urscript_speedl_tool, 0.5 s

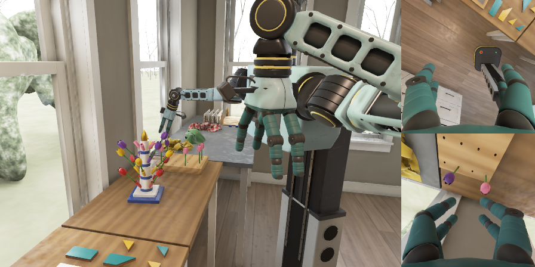R -200 378 1474, -35 92 17, 2 19 -98, 40, tips 19 -28 131, 19 28 131, -19 28 131, -19 -28 131. L 114 157 444, 0 100 0, -30 0 96, 112, tips 19 66 131, 19 -66 131, -19 -66 131, -19 66 131. Base. Camera 604, 0 26 97, 100 -1 0

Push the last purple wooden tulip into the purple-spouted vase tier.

speedl(in_tool([0.067, -0.092, 0.085, -0.06, -0.09, 0.64]), a=5) # right
rq_move(162) # right
set_thumb([0.000, 0.000, 0.000]) # right
set_index([0.000, 0.000, 0.000]) # right
set_middle([0.000, 0.000, 0.000]) # right
set_ring([0.000, 0.000, 0.000]) # right
speedl(in_tool([0.000, 0.000, 0.000, 0.00, 0.00, 0.00]), a=5) # left
rq_move(0) # left
set_thumb([0.000, 0.000, 0.000]) # left
set_index([0.000, 0.000, 0.000]) # left
set_middle([0.000, 0.000, 0.000]) # left
set_ring([0.000, 0.000, 0.000]) # left
set_base([0.000, 0.000, 0.000])
